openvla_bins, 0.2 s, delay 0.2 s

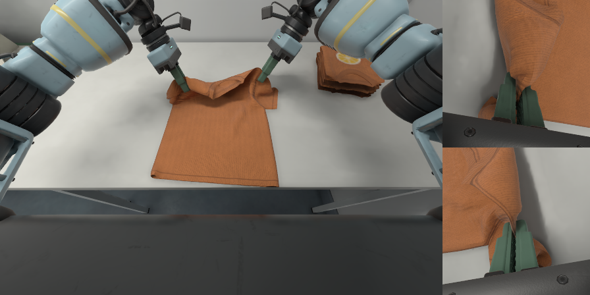R 131 -228 481, -45 62 65, 0 -72 69, 2. L -112 -192 471, 40 62 68, -1 74 -67, 4. Base. Head 0 60. Camera 1170, 0 -50 -87

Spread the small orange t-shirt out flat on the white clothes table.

128 129 133 120 125 132 1 128 130 133 124 128 130 1 128 128 128 128 128
